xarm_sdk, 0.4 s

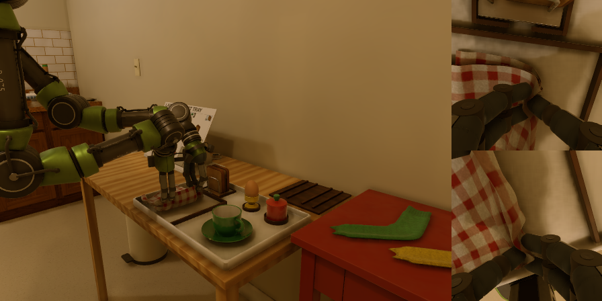R 409 -208 822, 0 0 -100, -33 -94 0, 0, tips 0 -9 144, 12 3 145, -12 3 146. L 523 -204 822, -1 0 -100, 2 -100 0, 0, tips 0 9 145, 12 -4 147, -12 -3 146. Base. Camera -29 -968 1201, 64 72 -27, 74 -67 -2
right.set_servo_cartesian([409.3, -208.3, 822.1, -179.9, 0.1, -19.4])
right.set_gripper_position(0)
right.move_thumb(0.0, -9.4, 144.2)
right.move_index(11.5, 3.3, 145.3)
right.move_middle(-11.5, 3.4, 145.6)
left.set_servo_cartesian([523.2, -204.3, 821.7, -179.9, 0.3, 1.2])
left.set_gripper_position(0)
left.move_thumb(0.0, 8.9, 144.8)
left.move_index(11.5, -3.9, 146.5)
left.move_middle(-11.5, -3.1, 146.3)
base.move(0.0, 0.0, 0.0)

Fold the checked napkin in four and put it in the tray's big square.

right.set_servo_cartesian([408.7, -233.2, 804.8, -180.2, 0.0, -19.3])
right.move_thumb(0.0, 4.9, 137.5)
right.move_index(11.5, -6.3, 140.9)
right.move_middle(-11.5, -6.4, 141.0)
left.set_servo_cartesian([523.3, -229.4, 804.6, -180.2, 0.1, 1.3])
left.move_thumb(0.0, -6.3, 137.6)
left.move_index(11.5, 8.6, 140.6)
left.move_middle(-11.5, 8.5, 140.5)
